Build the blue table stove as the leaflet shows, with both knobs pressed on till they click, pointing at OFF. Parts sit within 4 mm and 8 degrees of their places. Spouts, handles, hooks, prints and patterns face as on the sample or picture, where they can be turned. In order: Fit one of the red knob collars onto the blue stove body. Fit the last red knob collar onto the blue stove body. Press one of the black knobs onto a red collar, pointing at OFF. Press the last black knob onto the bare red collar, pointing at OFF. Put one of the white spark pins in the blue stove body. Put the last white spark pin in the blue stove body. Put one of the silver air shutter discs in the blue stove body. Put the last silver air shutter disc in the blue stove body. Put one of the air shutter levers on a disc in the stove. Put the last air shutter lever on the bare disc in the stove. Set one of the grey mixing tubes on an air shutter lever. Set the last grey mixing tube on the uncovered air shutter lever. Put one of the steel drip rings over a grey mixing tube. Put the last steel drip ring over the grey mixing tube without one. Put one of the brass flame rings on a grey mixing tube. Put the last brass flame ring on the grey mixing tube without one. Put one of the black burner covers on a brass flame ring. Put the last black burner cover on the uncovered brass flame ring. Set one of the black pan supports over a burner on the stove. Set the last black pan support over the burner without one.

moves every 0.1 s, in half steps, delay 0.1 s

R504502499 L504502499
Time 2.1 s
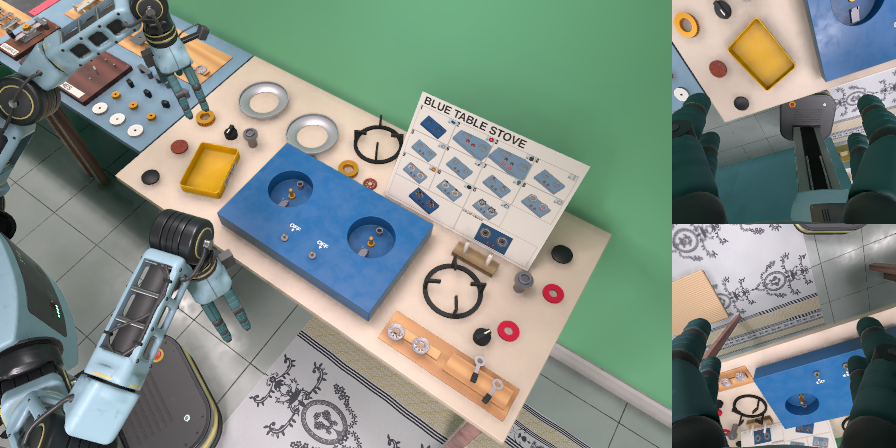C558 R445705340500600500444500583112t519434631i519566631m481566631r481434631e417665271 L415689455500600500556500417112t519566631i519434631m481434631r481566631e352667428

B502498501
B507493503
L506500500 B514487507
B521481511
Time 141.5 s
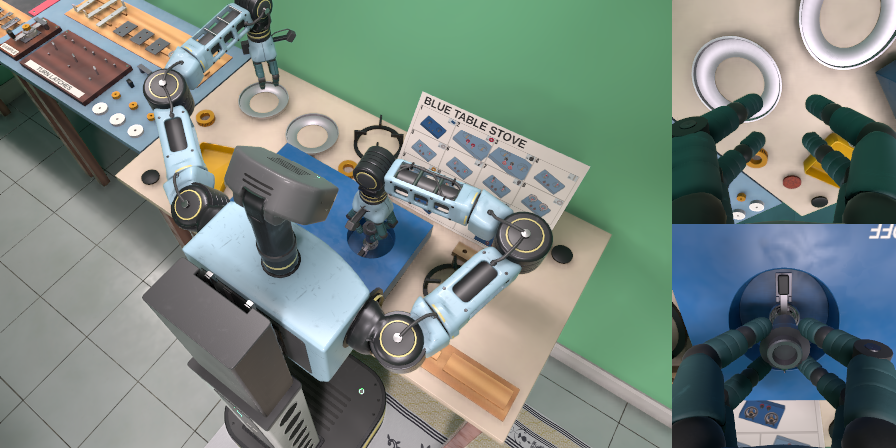C558 R516752405500600500419500559020t519483631i519519631m481519631r481482631e578696361 L449737517500600499528500404033t518524631i519476631m481476631r481524631e406694454

R501520496
Ri501488496m501485495r501512496
hold
R499502498t499508498i501488496m501485495r501512496
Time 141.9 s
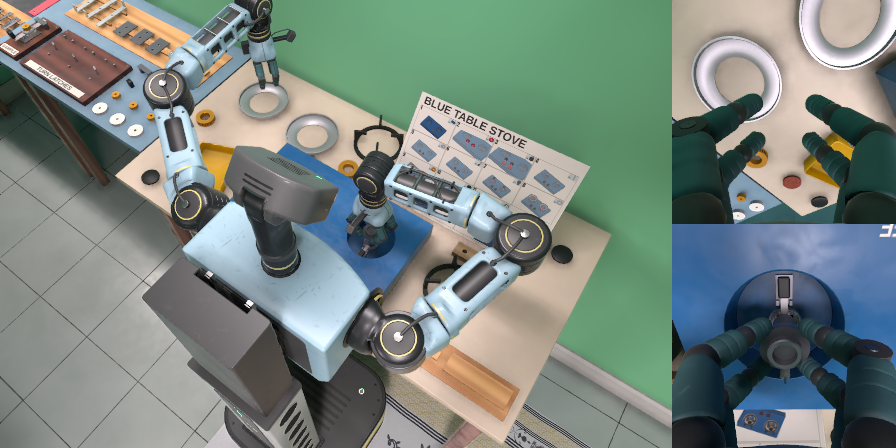C558 R516755405500600500419500559020t519483631i519519631m481519631r481482631e578697361 L449737517500600499528500404033t518524631i519476631m481476631r481524631e406694454

Ri501488496m501485495r501512496
Ri501488496m501485495r501512496
Rt499507498i501491497m501489496r501509497 L499504498t500507500i500493500m500493500r500507500
R501504498t500502499i500497499m500496499r500503499 L495518510t500519500i500481500m500481500r500519500
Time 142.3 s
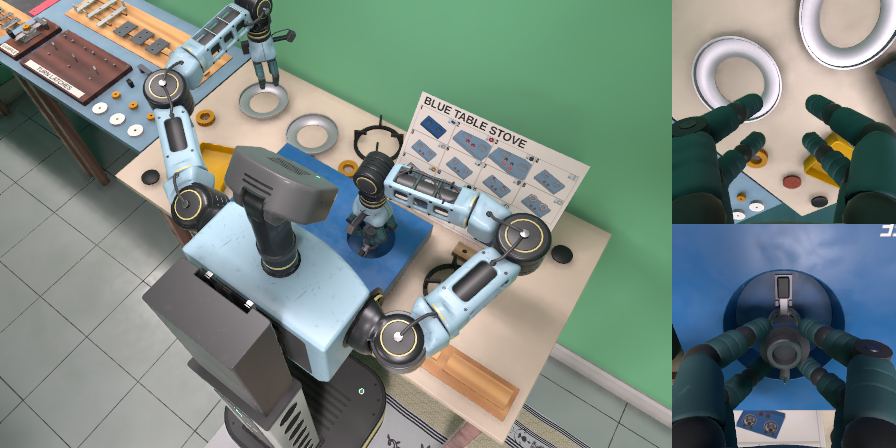C558 R516755405500600500419500559020t519483631i519519631m481519631r481482631e578697361 L449737517500600499528500404033t518524631i519476631m481476631r481524631e406694454

R501506498t500499500i500501500m500501500r500499500 L489536524500496500500
Rt500497500i500503500m500503500r500497500 L481562541500492500500t500512500i500487500m500487500r500513500
R499498498t500495500i500505500m500505500r500495500 L474580554502488499500
R501478498t500484499i500515500m500514499r500485500 L474592558502484499500
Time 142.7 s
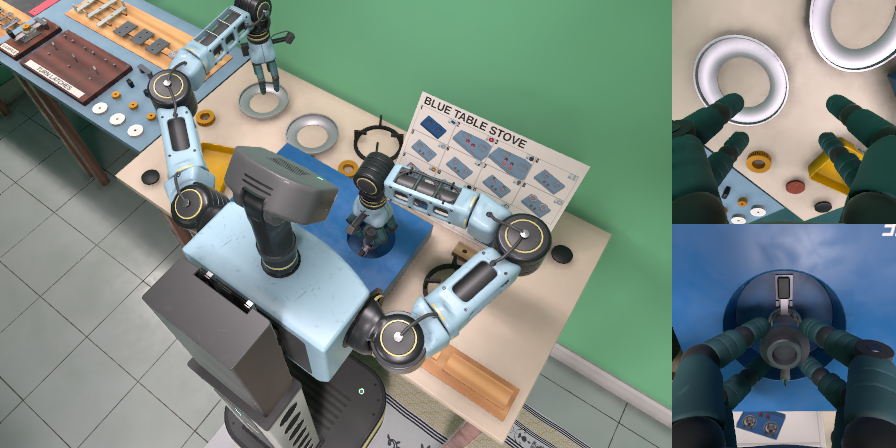C558 R516756405500600500419500559023t519481631i519520631m481521631r481480631e578698361 L447742521500600499530499405067t518542631i519459631m481459631r481541631e408696456

R507454496t500484499i500515500m500514499r500485500 L473592556502484501500
R539446490500502500500t500490500i500508500m500508500r500491500 L480582544502488501500
R575450484500506500500t500498500m500502500r500497500e534484438 L486568529504492501500
R604462479500508500500e544492416 L494542514
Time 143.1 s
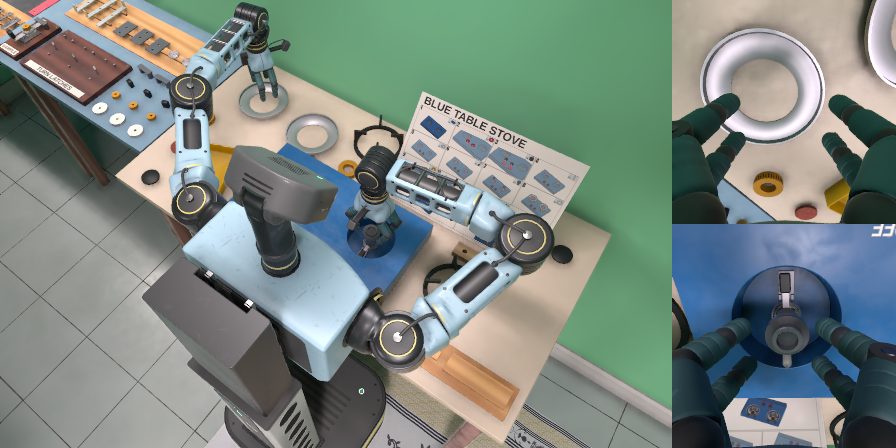C558 R519748404500600500420500560052t519466631i519534631m481534631r481467631e581695356 L442759531500600499539499408069t518543631i519457631m481458631r481542631e418704459

R616472476500512500500r500501500e542500410
R620478474500514500500e538508409
R622482476499516498500e530510414
R622484476498516499500e523510418
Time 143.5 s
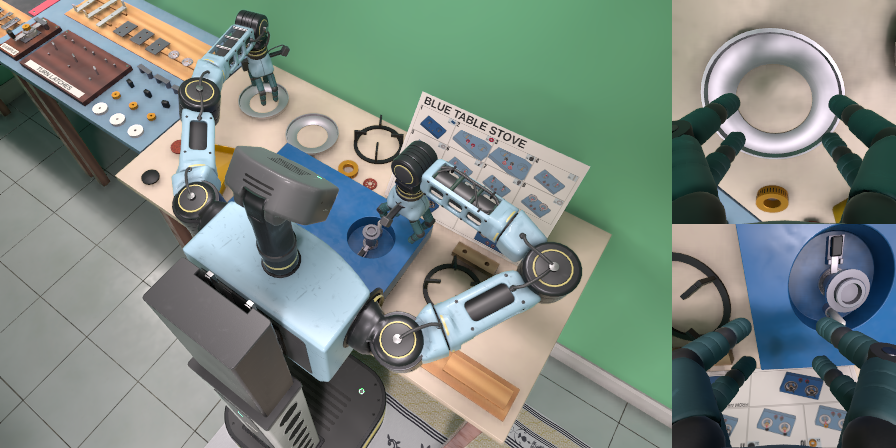C558 R536743401499600500423499564050t519467631i519533631m481533631r481467631e587695343 L442763533500600500540500408069t518543631i519457631m481458631r481543631e419705459

R622484476498516499500
R622484476499516498500
R622486476499516498500
R620486476499516498500
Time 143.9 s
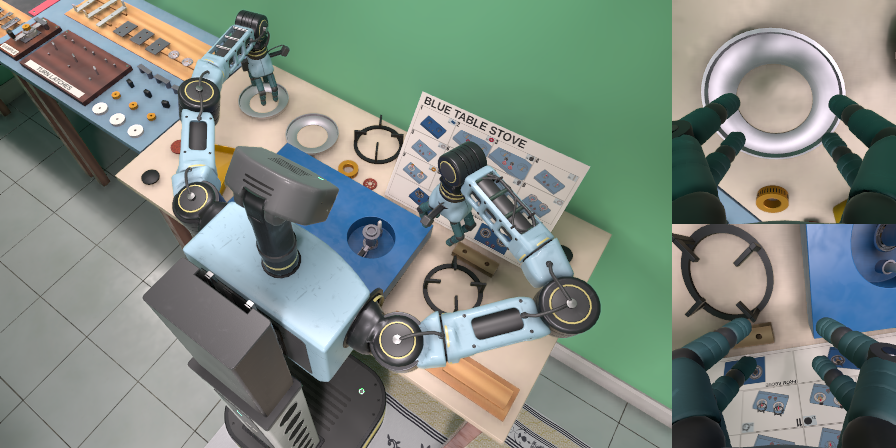C558 R557740398499600500430499571050t519467631i519533631m481533631r481467631e590697329 L442763533500600500540500408069t518543631i519457631m481458631r481543631e419705459

R616488476499514498500
R599490481499510498500
R578492483499506498500
R547496490
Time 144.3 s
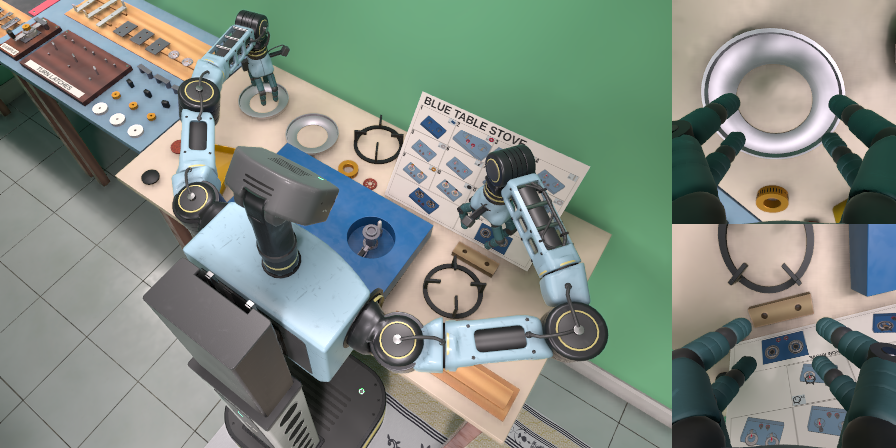C558 R577737394499600500436499577050t519467631i519533631m481533631r481467631e591700321 L442763533500600500540500408069t518543631i519457631m481458631r481543631e419705459

hold
R506502498
hold
hold
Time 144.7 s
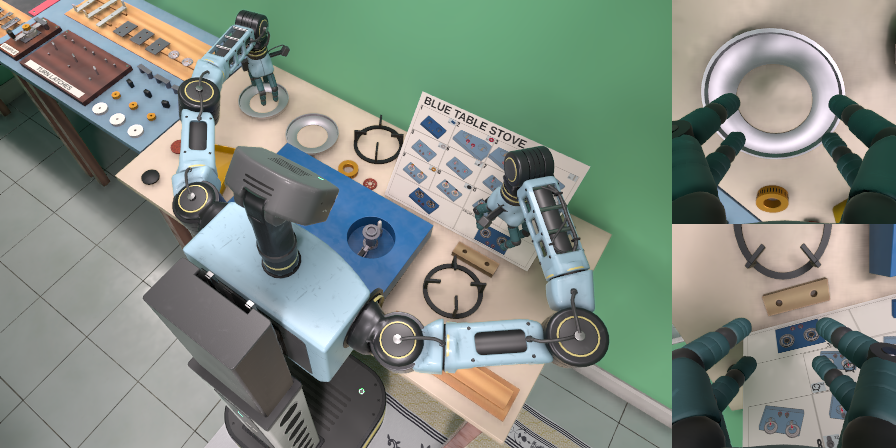C558 R583737393500600499437500577050t519467631i519533631m481533631r481467631e591700319 L442763533500600500540500408069t518543631i519457631m481458631r481543631e419705459

hold
hold
L498502499
R498500499
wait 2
L499500496
hold
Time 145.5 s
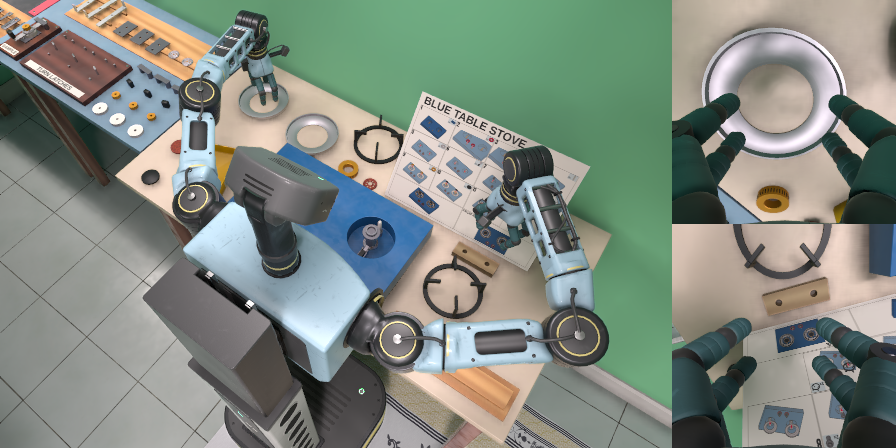C558 R583737393500600499437500578050t519467631i519533631m481533631r481467631e591700319 L442763533500600500540500408069t518543631i519457631m481458631r481543631e419706459

hold
R499502498 B500502500
B501507500
B501510500
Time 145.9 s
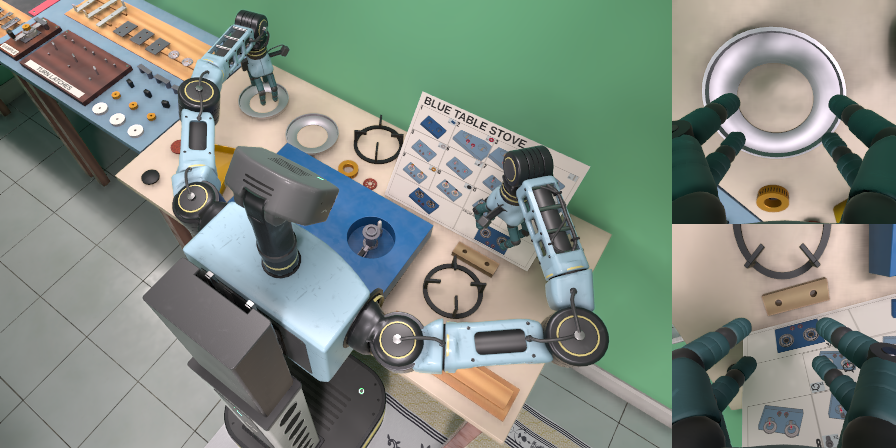C558 R583737394499600500437500577050t519467631i519533631m481533631r481467631e590700320 L441763533500600501540501408069t518543631i519457631m481458631r481543631e418705460

B501508500
hold
hold
L503498495500500500500
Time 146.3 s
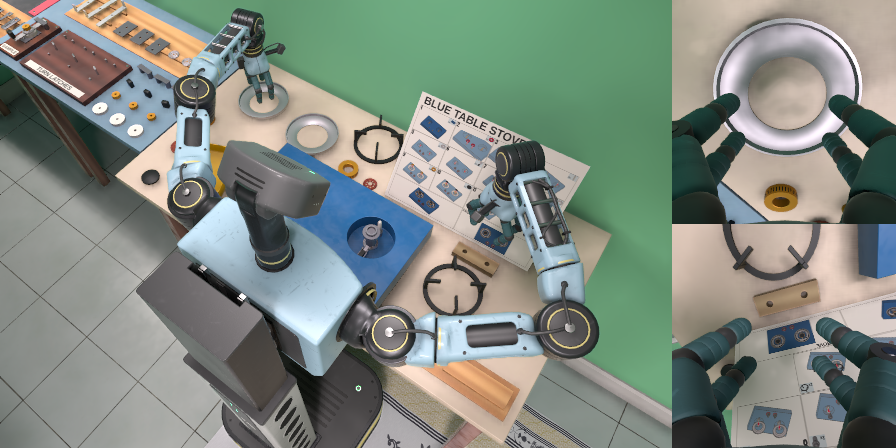C558 R581737396500600499437500577050t519467631i519533631m481533631r481467631e589700322 L439763535500600500540500408069t518543631i519457631m481458631r481543631e416706462

hold
hold
hold
hold
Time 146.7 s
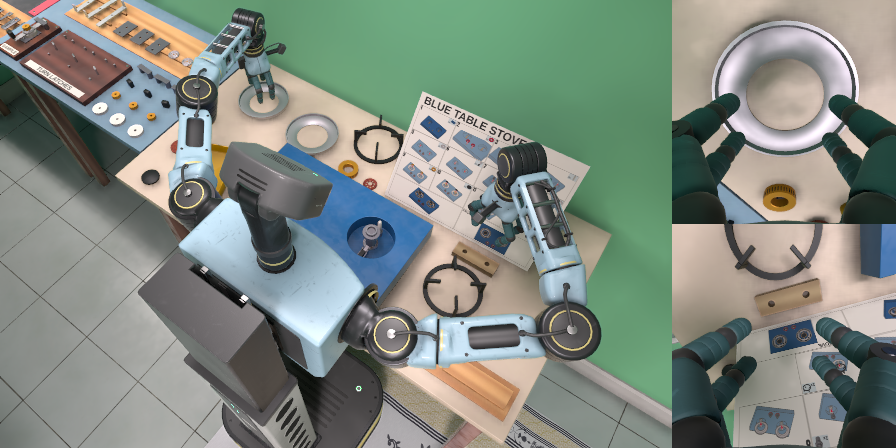C558 R581737395500600499437500578050t519467631i519533631m481533631r481467631e589700321 L439763535500600500540500408069t518543631i519457631m481458631r481543631e417706462

hold
Lt500502500i500497500m500497500r500503500
Lt500515500i500485500m500485500r500515500
Lt500532495i500466494m500466494r500534494
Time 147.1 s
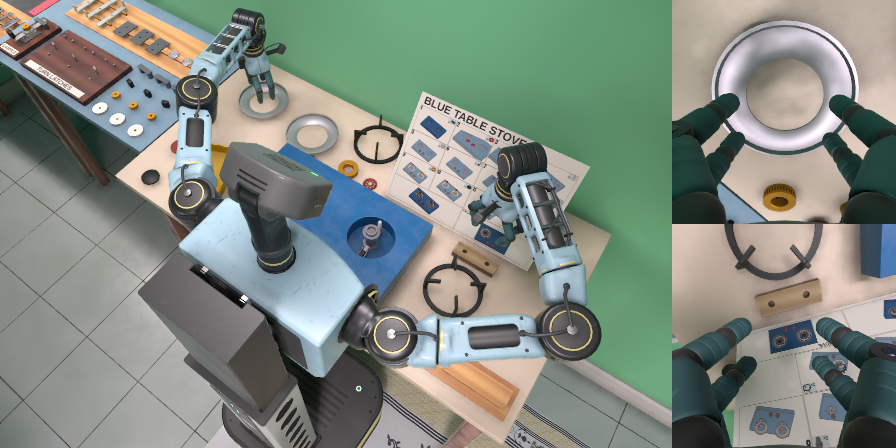C558 R581737395500600499437500578050t519467631i519533631m481533631r481467631e589700321 L439763535500600500540500408072t518544631i519456631m481456631r481544631e417706462

Lt500541487i500457486m500457486r500543486
Lt500535484i500461482m500461482r500539482
Lt500523486i500475485m500475485r500525485
hold
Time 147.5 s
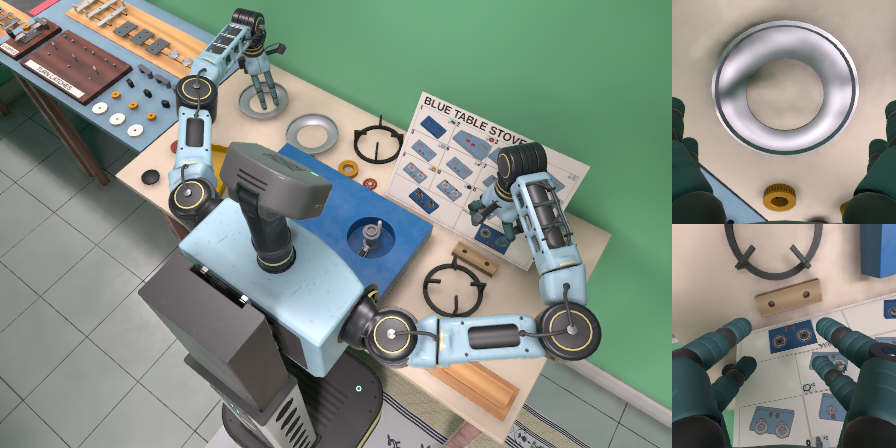C558 R581737395500600499437500578050t519467631i519533631m481533631r481467631e589700321 L439763535500600500540500408112t518590617i519410617m481410617r481590617e417706462

hold
hold
L499506496
L499514496
L498530494
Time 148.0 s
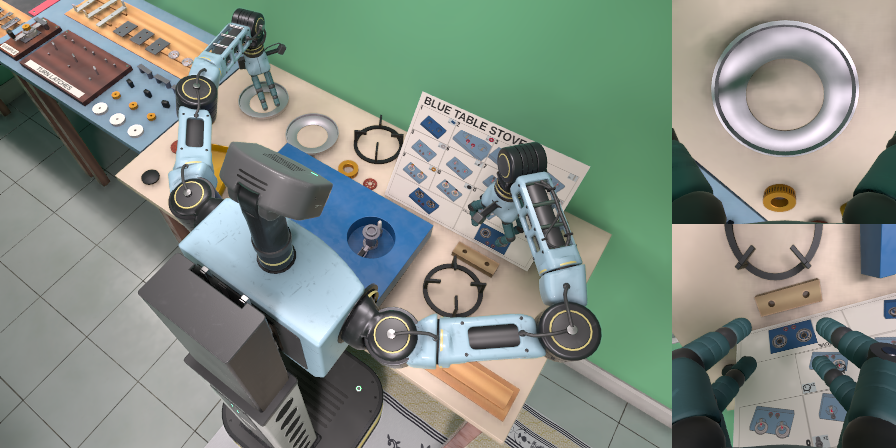C558 R581737395500600500437500578050t519467631i519533631m481533631r481467631e589700321 L439764535500600500540500408112t518594613i519406613m481406613r481594613e417706462

L499542496
L499552496
L501552496
L501540498
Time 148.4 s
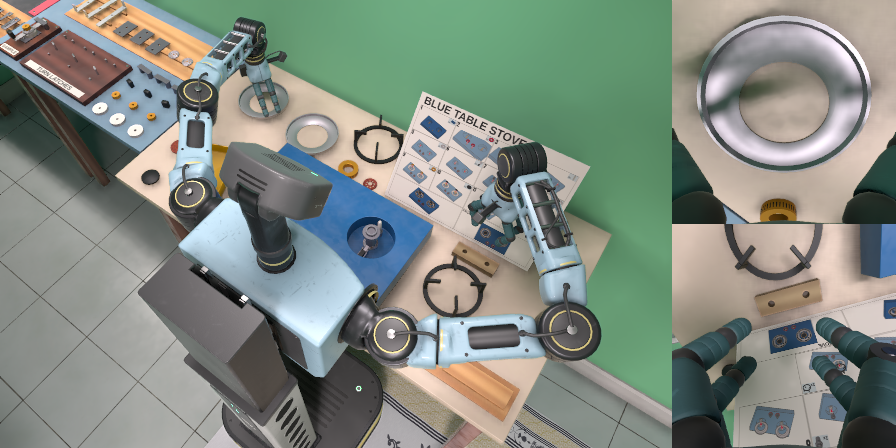C558 R581737395500600500437500578050t519467631i519533631m481533631r481467631e589700321 L439772535500600500540500408112t518594613i519405613m481406613r481594613e416709462

L499522498
hold
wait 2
L499504496500498500500t500495504i500506504m500506504r500494504
L499508496
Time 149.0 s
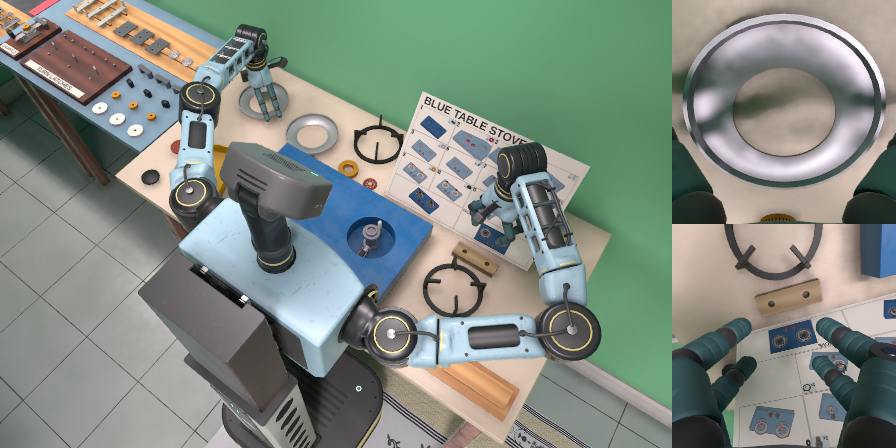C558 R581737395500600500437500578050t519467631i519533631m481533631r481467631e589700321 L439775535500600500540500408112t518594613i519406613m481406613r481594613e417711462

hold
Lt500497501i500504502m500504502r500496502
Lt500497501i500506503m500505503r500494503
Lt500496502i500506503m500506503r500494503
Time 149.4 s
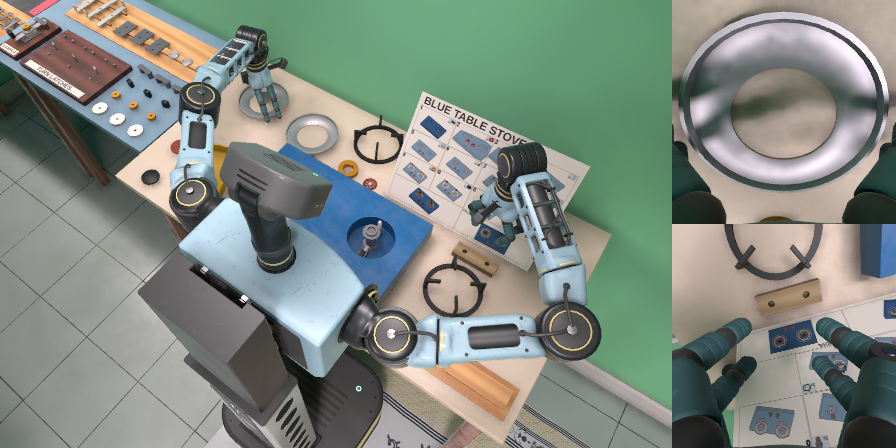C558 R581737395500600499437500578050t519467631i519533631m481533631r481467631e589700321 L439776535500600500541500409112t518588618i519413618m481413618r481587618e417711462

Lt500494503i500506503m500506503r500494503
Lt500495503i500506503m500505503r500495503
Lt500495503i500499500m500506504r500501500
Lt500498501i500503502m500503502r500497502
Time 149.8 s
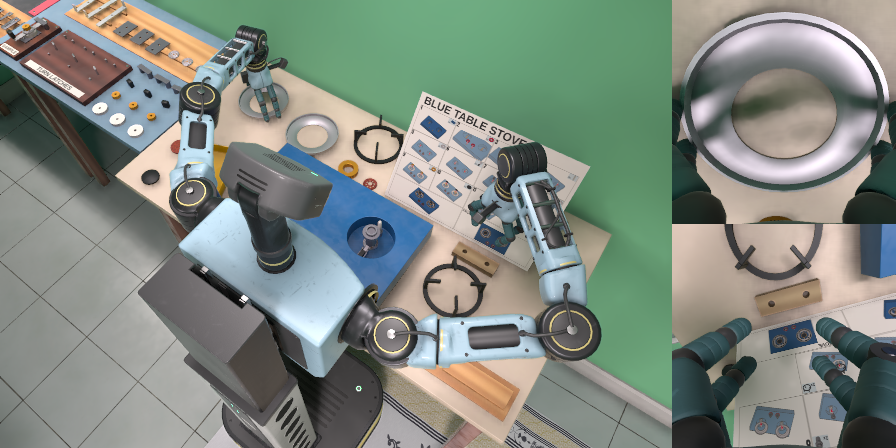C558 R581737395500600500437500578050t519467631i519533631m481533631r481467631e589700321 L439776535500600500541500409112t518582621i519417621m481419621r481583620e417711462

Lt500495503i500509505m500508505r500490506
Lt500491505i500517508m500514507r500483508
Lt500490506i500518509m500517508r500482509
Lt500491505i500517508r500483508
hold
Lm500515507
hold
L499500496
L501478489
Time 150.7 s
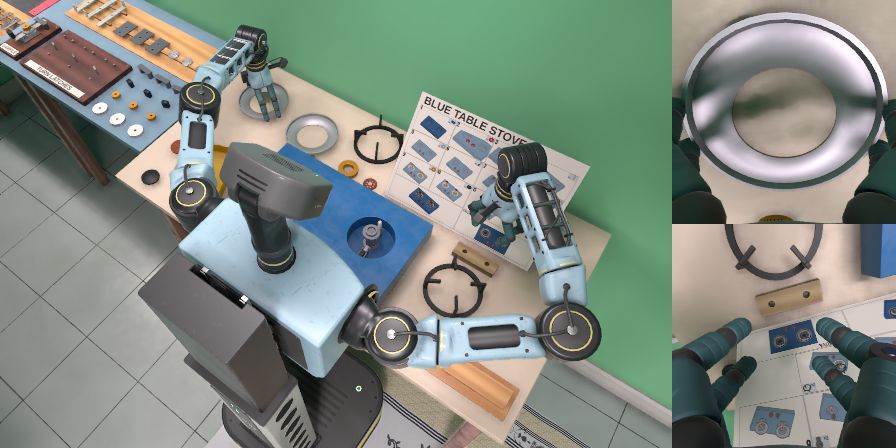C558 R581737395500600500437500578050t519467631i519533631m481533631r481467631e589700321 L439775535500600500541500409112t518581622i519420622m481420622r481581622e417711462

L504452478
L514430448
L521424416
L528430391
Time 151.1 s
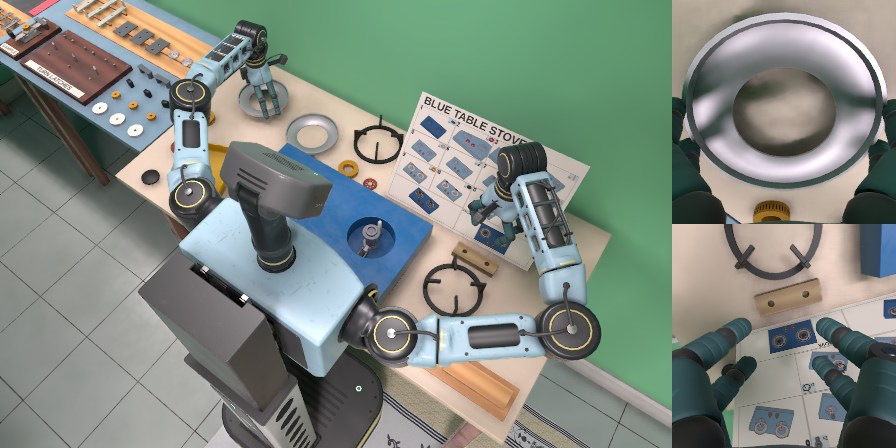C558 R581737396500600499437500577050t519467631i519533631m481533631r481467631e589700321 L441767530500600500541500409112t518580622i519420622m481420622r481581622e406705459

L533440379
L535450375
L535456373
L534462371
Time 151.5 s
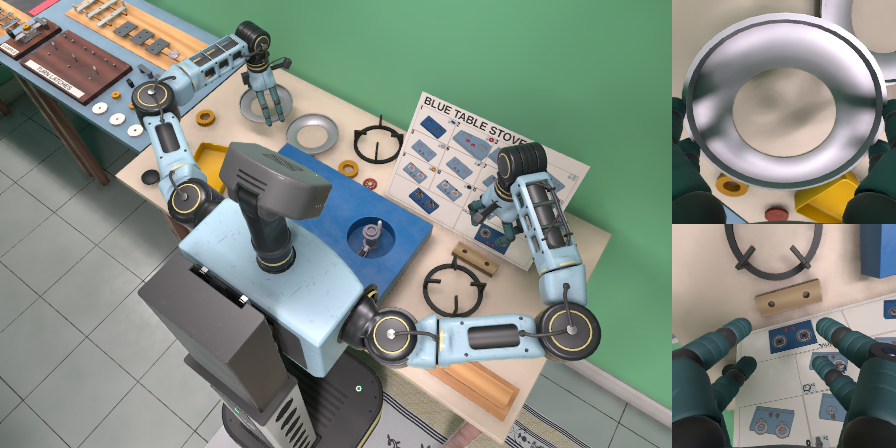C558 R581737395500600499437500578050t519467631i519533631m481533631r481467631e589700322 L446757510500600501541501409112t518580622i519420622m481420622r481581622e392703453

L534464369
L536466368
L536466368
L536468368496502499500e489492491
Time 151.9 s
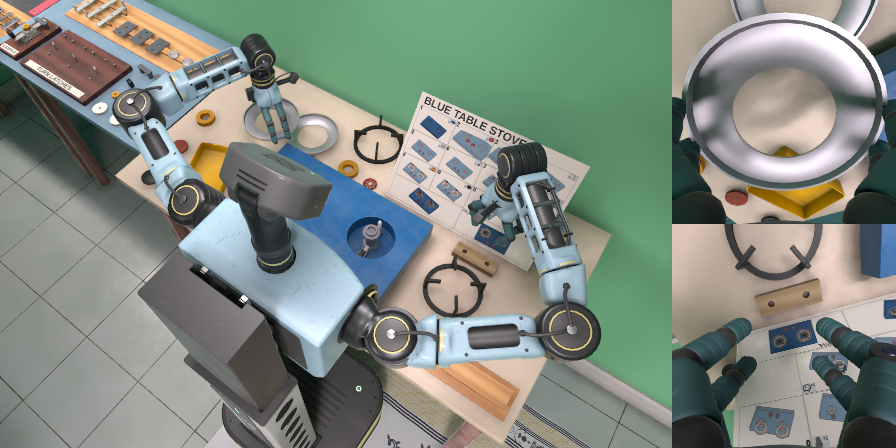C558 R581737395500600499437500578050t519467631i519533631m481533631r481467631e589700322 L453750487500600501541501409112t518580622i519420622m481420622r481581622e386704449

L533470367e496488495
L535474366t500492504i500517508m500514506r500482508e504480499
L535480366
L535492366
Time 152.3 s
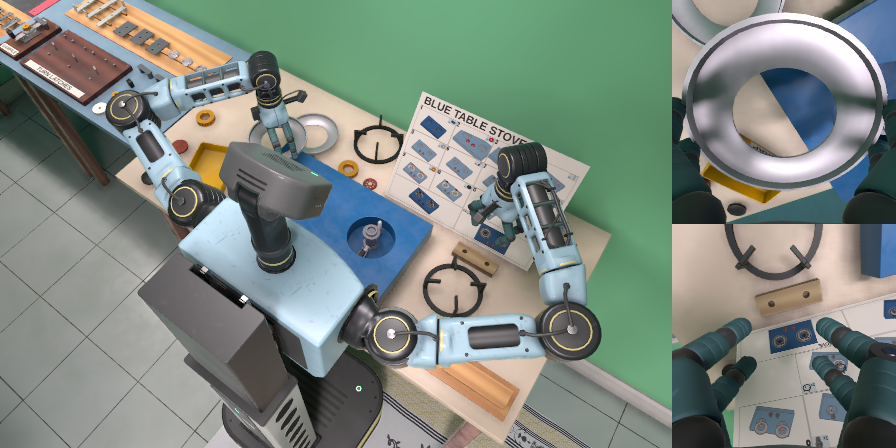C558 R581737395500600499437500578050t519467631i519533631m481533631r481467631e589700322 L459745465500600501540501408112t519580622i519420622m481420622r481581622e385701448

L533504373
L526524398
L518538428
L509534460
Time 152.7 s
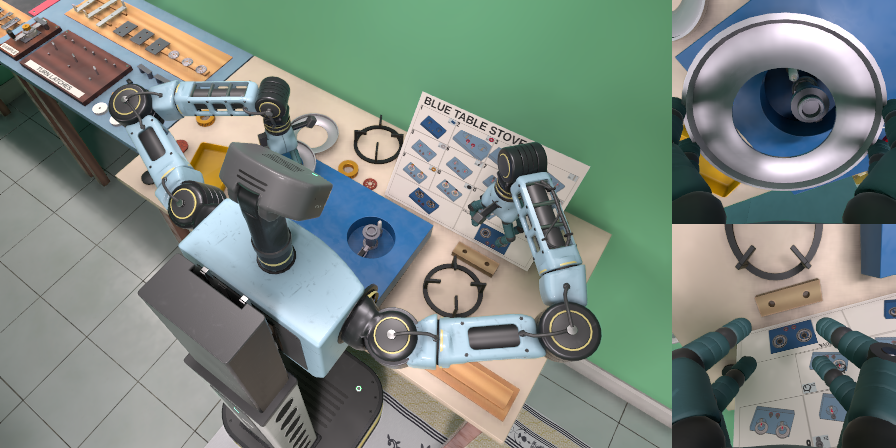C558 R581737395500600499437500578050t519467631i519533631m481533631r481467631e589700322 L464746445500600501540501408112t519580622i519420622m481420622r481581622e389699450

hold
hold
hold
hold
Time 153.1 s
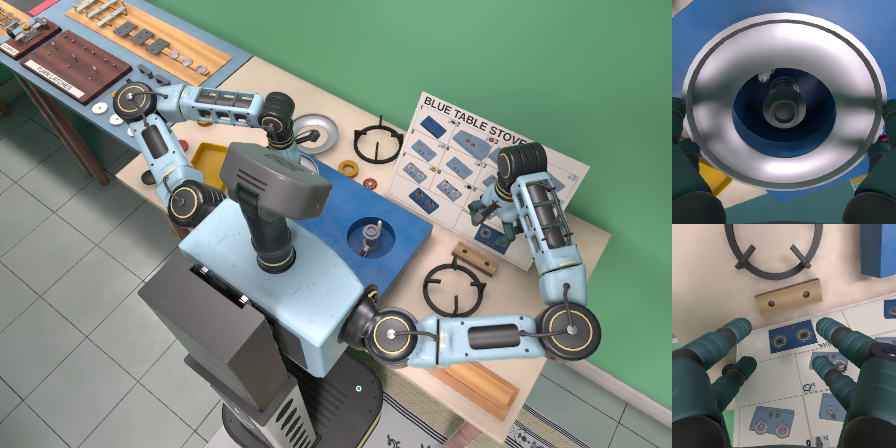C558 R581737395500600500437500577050t519467631i519533631m481533631r481467631e589700322 L465750442500600500540500408112t519580622i519420622m481420622r481581622e389699451

hold
hold
L498502501
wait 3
L501512498
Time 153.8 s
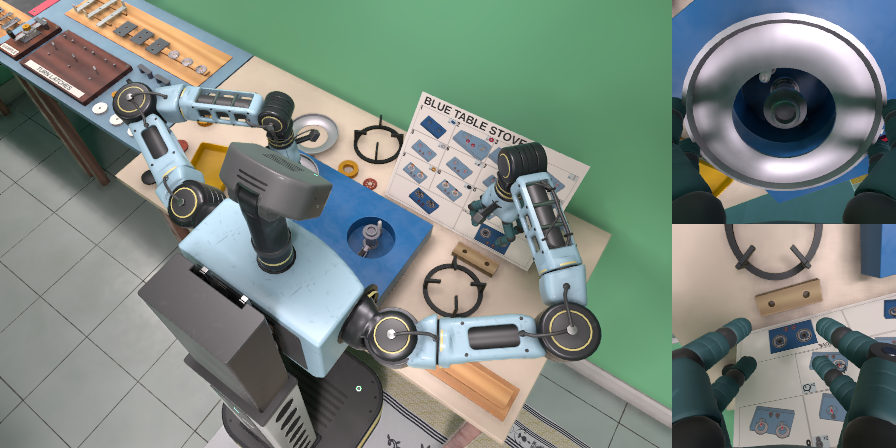C558 R581737395500600500437500578050t519467631i519533631m481533631r481467631e589700322 L465750442500600499540499408112t519580622i519420622m481420622r481581622e389700451

L501522498
L501532498
L499534498
L499536498
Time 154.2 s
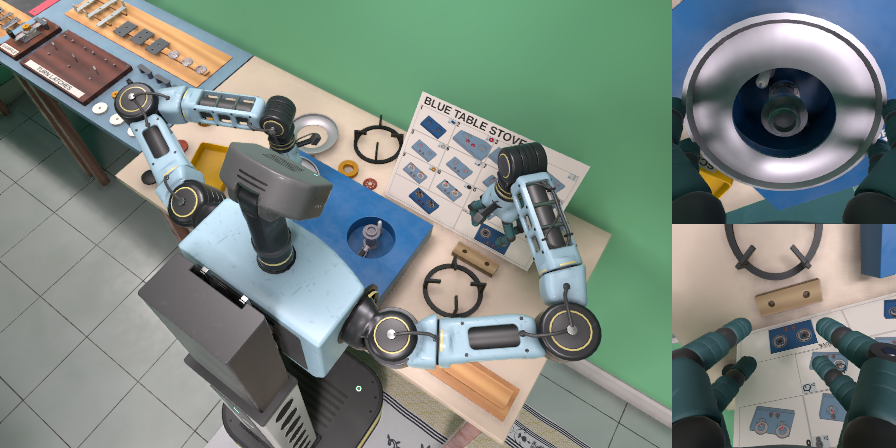C558 R581737395500600500437500578050t519467631i519533631m481533631r481467631e589700322 L466754442500600499540499408112t519580622i519420622m481420622r481581622e390701451

L498536499
L499530498
L499522498
L499514498
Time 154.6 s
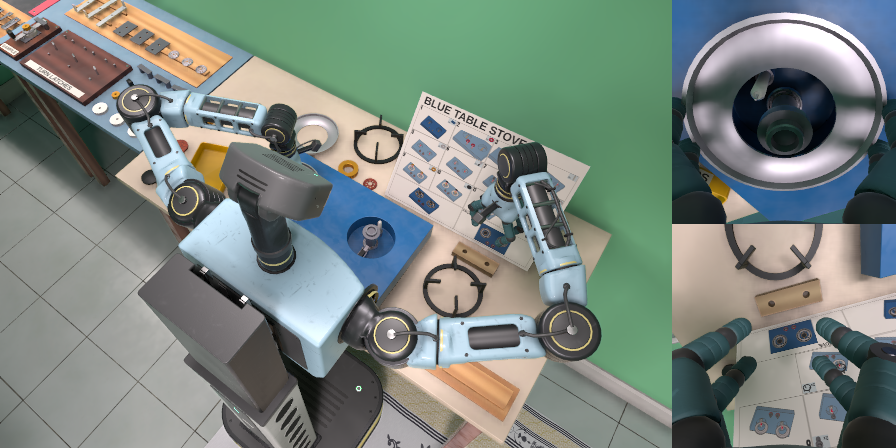C558 R581737395500600500437500578050t519467631i519533631m481533631r481467631e589700322 L466759442500600499540499408112t519580622i519420622m481420622r481581622e390702451

hold
Lt499493503i501518508r501482508
hold
hold
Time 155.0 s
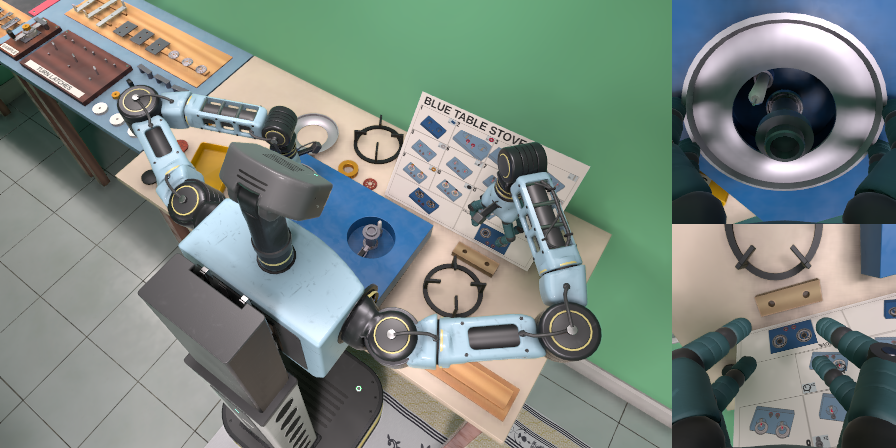C558 R581737395500600500437500578050t519467631i519533631m481533631r481467631e589700322 L466760442500600499540500408112t518580622i519420622m481420622r481581622e390703451

L499502498t500495503i500513506m500510505r500486506
L499504498t500498501i500504502m500503502r500496502
Lt500501499i500499499m500499499r500501499
L498500499t500504498i500496498m500496498r500503498
L498474499t500506497i500495497m500495497r500506497
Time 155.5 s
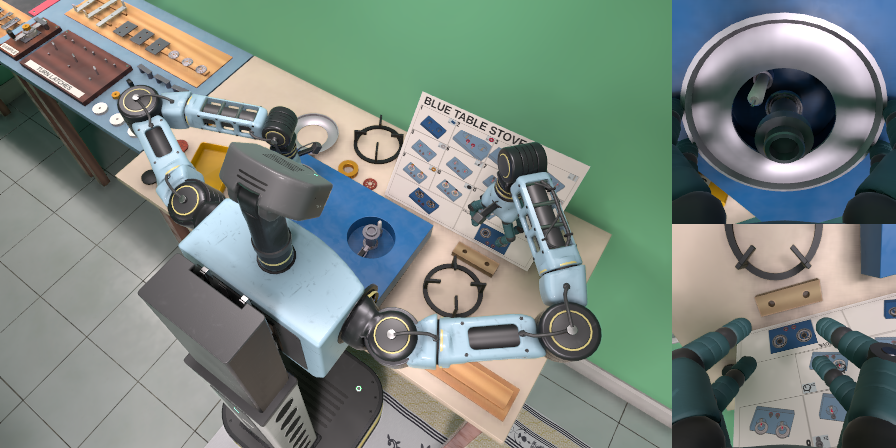C558 R581737395500600500437500578050t519467631i519533631m481533631r481467631e589700322 L466760442500600499540499408112t518581621i519418621m481418621r481582621e390703451

L500450506t500514491i500487491m500487492r500514491
L508450539500498500500i500489493r500512492
L516468581501496502500t500507495m500492494e517482507
L521488613501494502500e524484511
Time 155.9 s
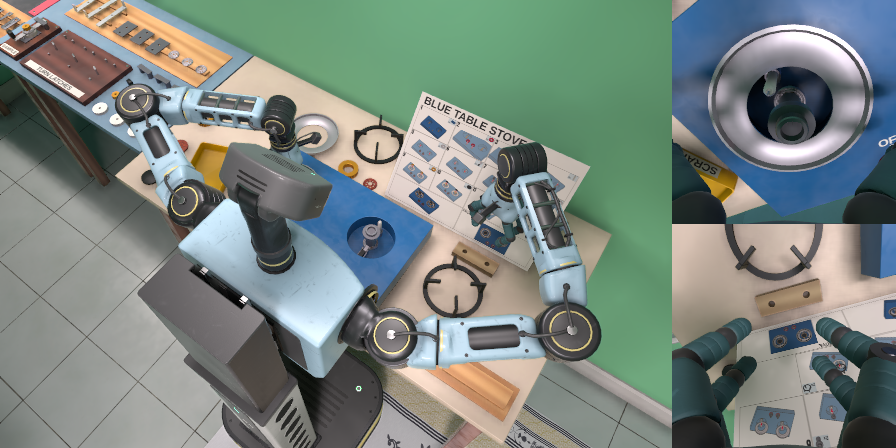C558 R581737395500600500437500578050t519467631i519533631m481533631r481467631e589700322 L467753448500600499541499409112t518595613i519406614m481406614r481594613e390701452

L526502628502492501500
L525508630502492499500
L525512632502490499500
L525518632502490499500
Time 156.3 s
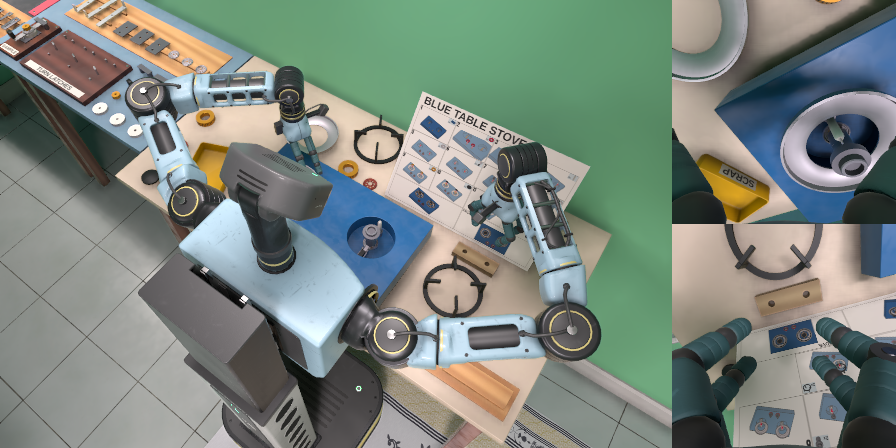C558 R581737395500600500437500577050t519467631i519533631m481533631r481467631e589700322 L471753470499600498545499411112t518595613i519405613m481407614r481595613e397699455

L525524630504490499500
L525538624504492499500e563498523
L522550615504492499500
L516560587504494501500
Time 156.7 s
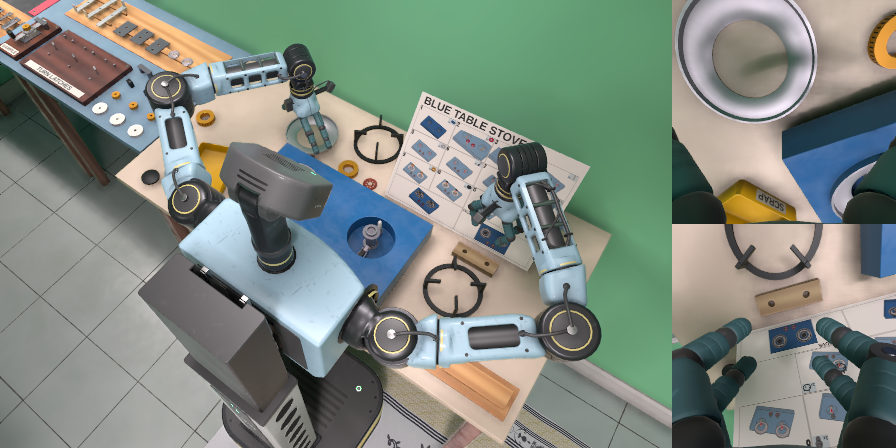C558 R581737395500600500437500577050t519467631i519533631m481533631r481467631e589700321 L476759492500600498550499413112t518595613i519405613m481407614r481595613e407699459

L508562556504496501500
L504546526
hold
hold
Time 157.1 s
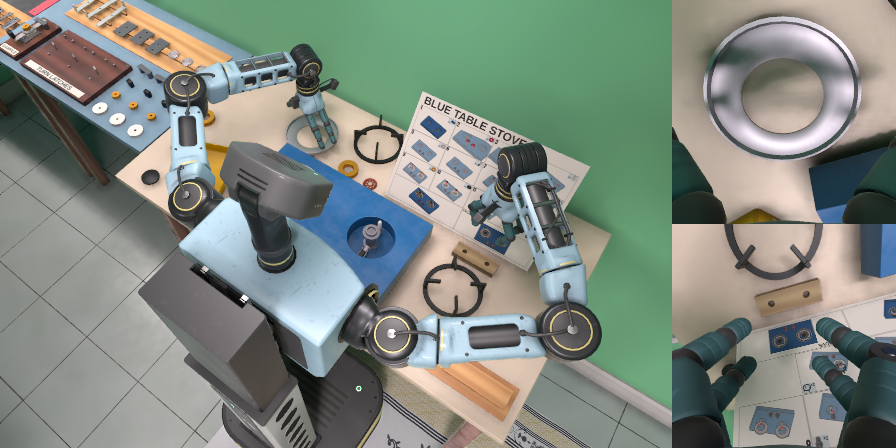C558 R581737395500600500437500577050t519467631i519533631m481533631r481467631e589700321 L477767500499600499552500414112t518595613i519405613m481407614r481595613e412702460

hold
hold
L498516499501498498500
L498530499
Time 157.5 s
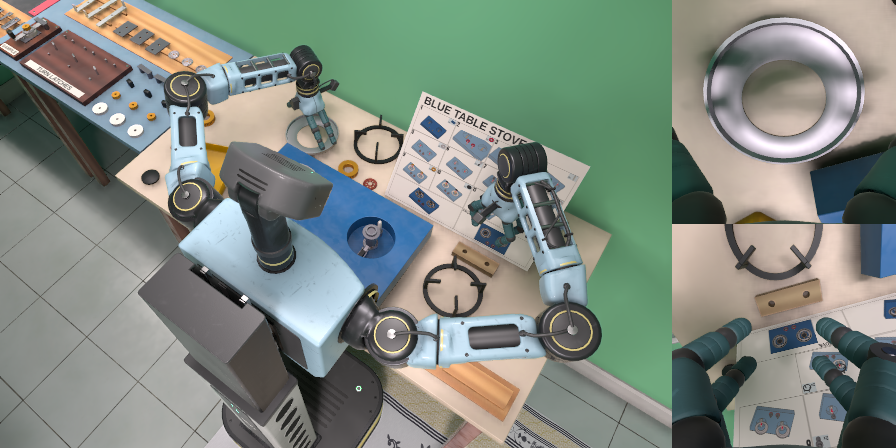C558 R581737395500600500437500578050t519467631i519533631m481533631r481467631e589700321 L477767500500600500552500414112t518595613i519405613m481407614r481595613e412702460

L498542499
L500542500
L499534498
L499520498
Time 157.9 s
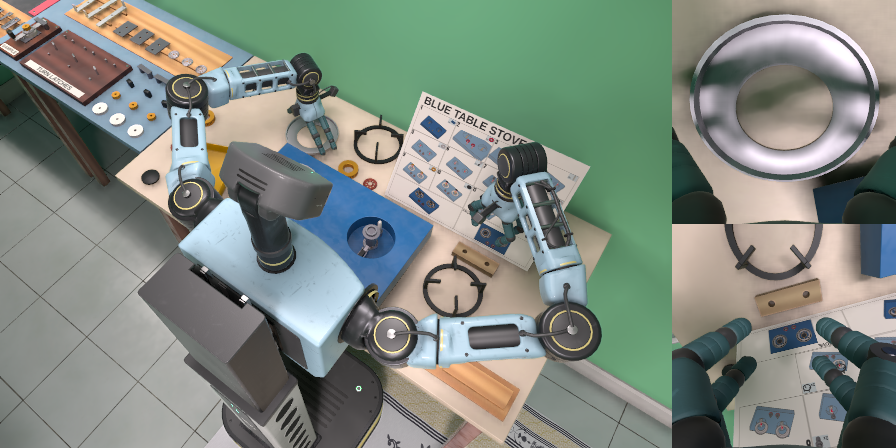C558 R581737395500600500437500578050t519467631i519533631m481533631r481467631e589700321 L477774500500600500552500415112t518595613i519405613m481407614r481595613e412704461

hold
hold
hold
L499502498500502500500t500494504i500506504m500506504r500494504
L499504498
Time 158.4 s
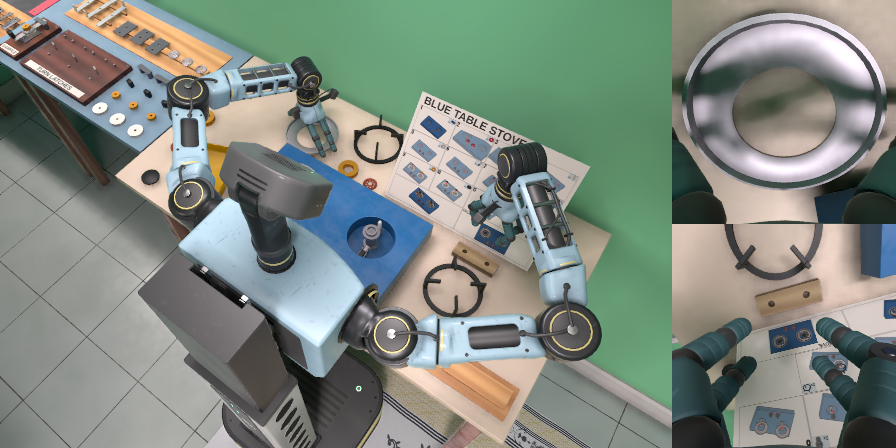C558 R581737395500600500437500578050t519467631i519533631m481533631r481467631e589700321 L477775500500600500552500415112t518593614i519406614m481408614r481594613e412705461

L499506498m500506504r500495504
Lt500494503i500504502m500506503r500494503
Lt500494503i500506503m500506503r500494503
Lt500494503i500506503m500506503
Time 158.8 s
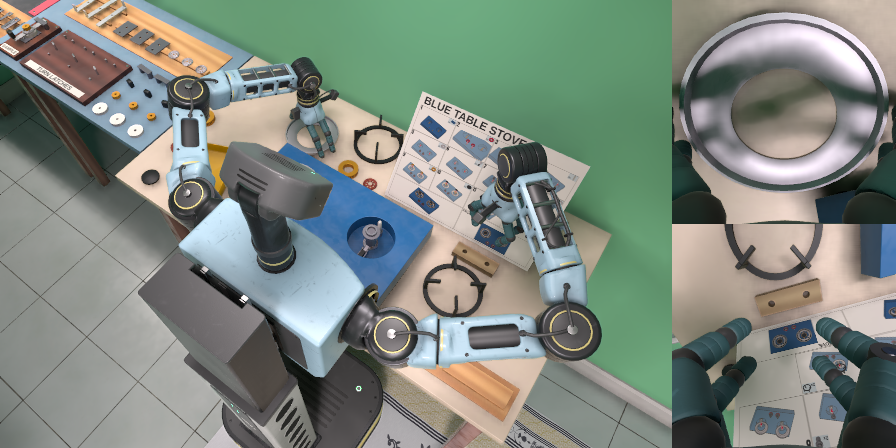C558 R581737395500600500437500578050t519467631i519533631m481533631r481467631e589700321 L477776500500600500552500414112t518583620i519414619m481417620r481585620e412705461

Lt500494504i500506503m500506504r500495503
Lt500500501i500506504m500501501r500494504
Lt500499501i500502501m500502501r500498501
Lt500495502i500507504m500508504r500493504
Lt500490504i500512506m500514507r500488506
Lt500489505i500516508m500517508r500484508
Lm500517508
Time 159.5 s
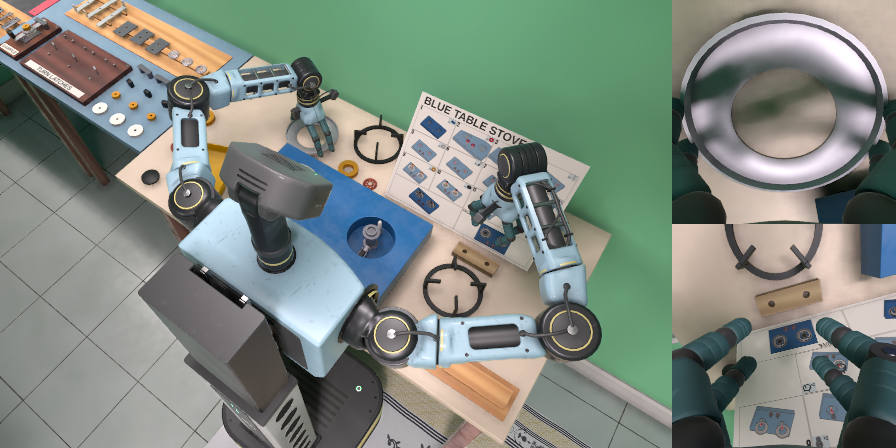C558 R581737395500600500437500578050t519467631i519533631m481533631r481467631e589700321 L477775500500600500552500414112t518579622i519420622m481420622r481580622e412705461

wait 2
L499478498
L499448496
L504414486500498500500
L508396472
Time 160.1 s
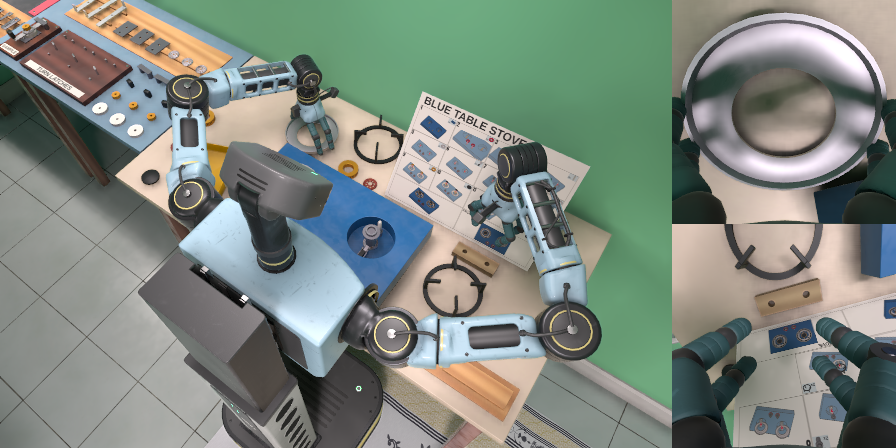C558 R581737396500600499437500578050t519467631i519533631m481533631r481467631e589700321 L477770500500600500552500414112t518579622i519420622m481420622r481580622e411703460

L520398448498498501500e498458492
L529414424498496501500
L540438402
L543460387498496501500
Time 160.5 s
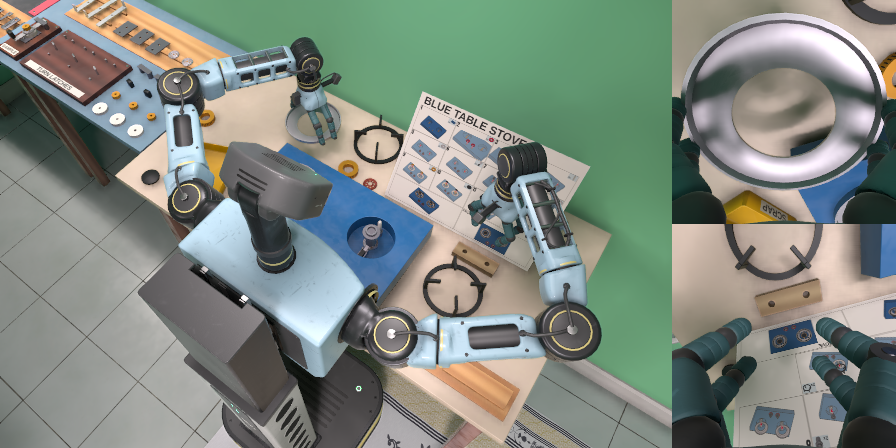C558 R581737395500600499437500578050t519467631i519533631m481533631r481467631e589700321 L481754490500600500553500415112t518579622i519420622m481420622r481580622e410696459

L548472381498496501500
L547476377498494501500
L547476377e535472498
L547476377498496501500e541470498
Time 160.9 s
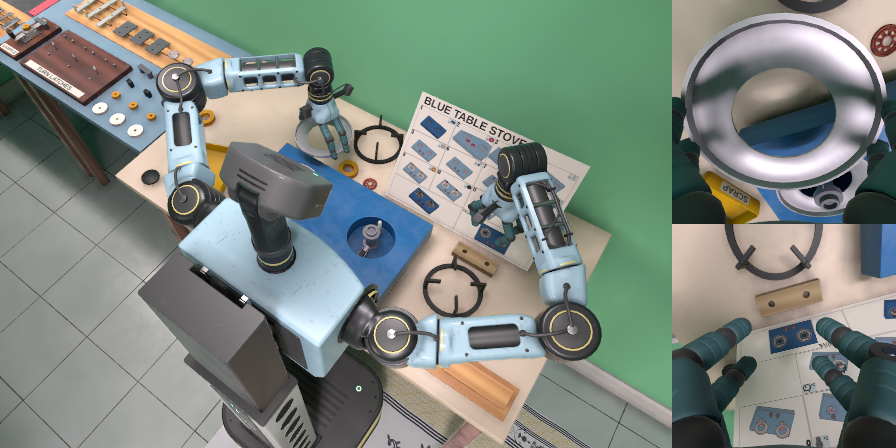C558 R581737395500600499437500578050t519467631i519533631m481533631r481467631e589700321 L489748470500600500556500417112t518579622i519420622m481420622r481580622e414693459

L547478377498496501500e549466496
L547476377498494501500t500490505r500486506
L547478379
L547478377498494499500
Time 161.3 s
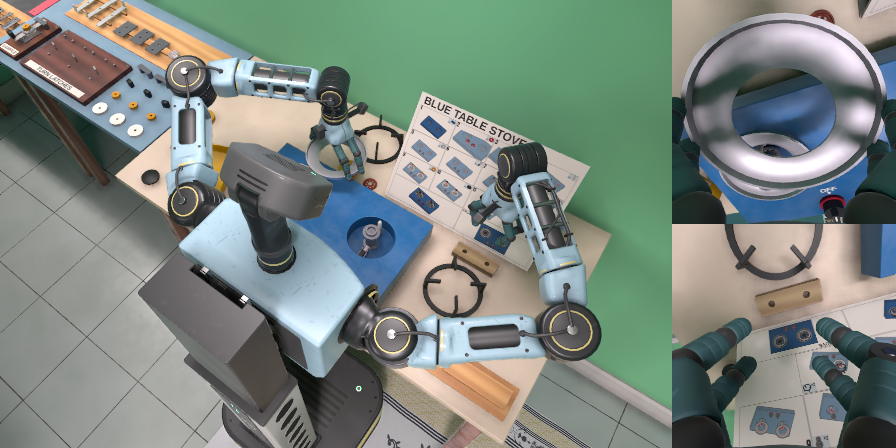C558 R581737395500600499437500578050t519467631i519533631m481533631r481467631e589700322 L497744450499600500558501419112t519579622i519420622m481420622r481580622e423687458

L547480377
L547482377498496499500
L549490377498496499500e586466472
L546500375498496501500
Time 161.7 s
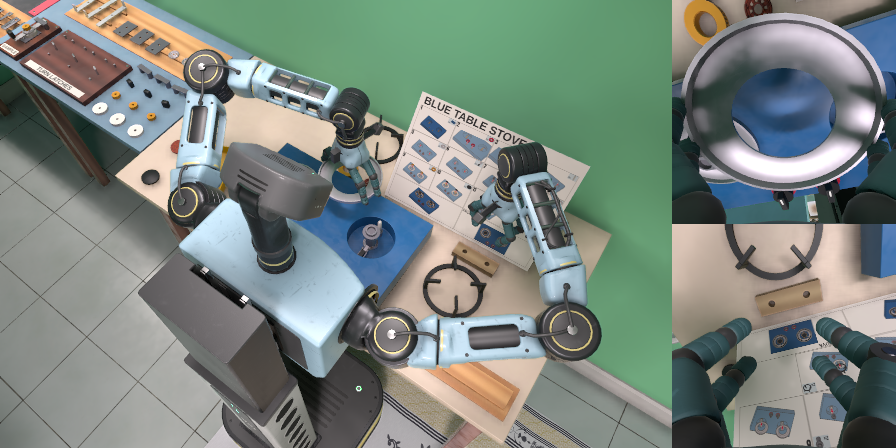C558 R581737395500600499437500578050t519467631i519533631m481533631r481467631e589700322 L506740429500600500560500420112t519579622i519420622m481420622r481579622e436682455

L545518380498496499500
L540534390
L530550418498498499500
L518556449
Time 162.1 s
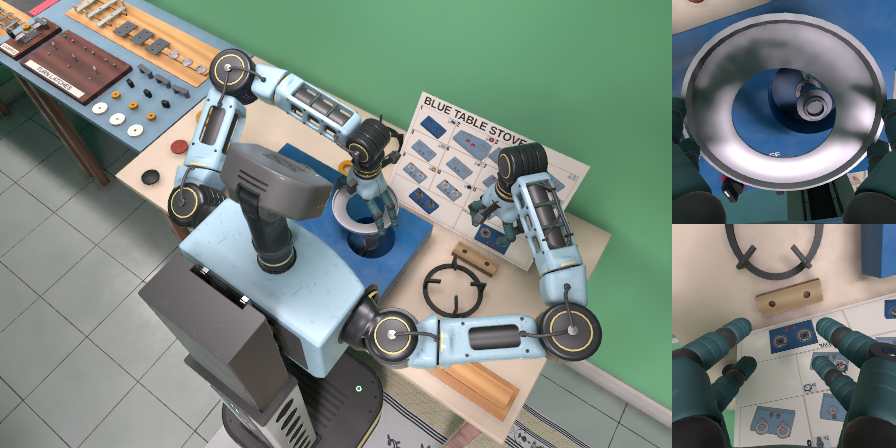C558 R581737395500600499437500578050t519467631i519533631m481533631r481467631e589700322 L514743410499600500562500421112t519579622i519420622m481420622r481579622e451679449

L507542475
hold
hold
hold
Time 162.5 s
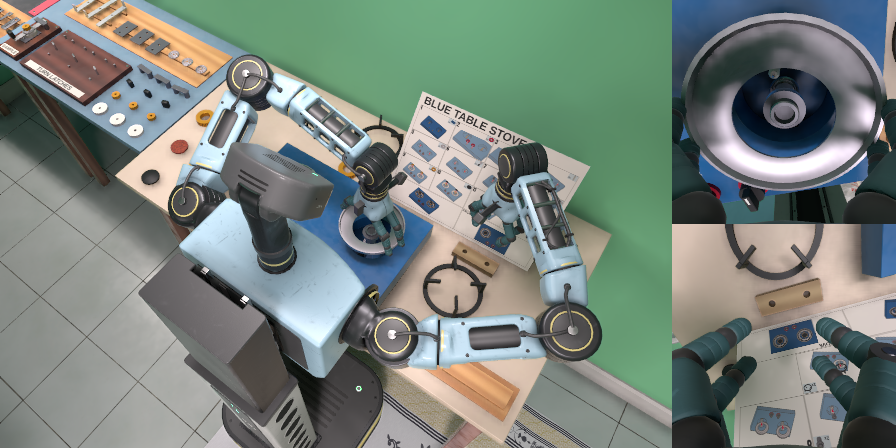C558 R581737395500600500437500577050t519467631i519533631m481533631r481467631e589700322 L516749405499600499562500422112t519579622i519420622m481420622r481579622e454681449

L498502499
L498504499
L498514499
L499524498502500499500
L499532498t499489505i500514506r500487506
